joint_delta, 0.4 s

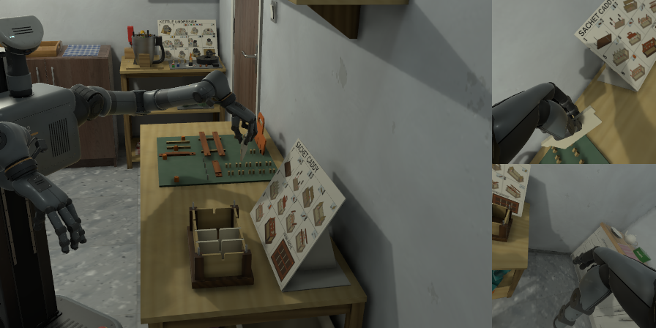R joints 25 65 5 124 62 -98 35, 534 -336 274, 0 0 -100, 100 0 0, 96, tips 17 -13 122, 29 106 123, 6 107 125, -18 107 121. L joints -14 72 27 115 60 -76 30, 491 537 189, 1 1 -100, -95 -31 -2, 1, tips 17 -38 123, 24 -56 125, 6 -56 124, -13 -41 58. Torso joints 541. Base. Camera 1363 -1011 879, -45 80 -40, 87 49 2

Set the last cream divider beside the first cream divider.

R501500500499500500500500 L625548405550634521386499t501488496i499507498m500505497r500500500 B500500500
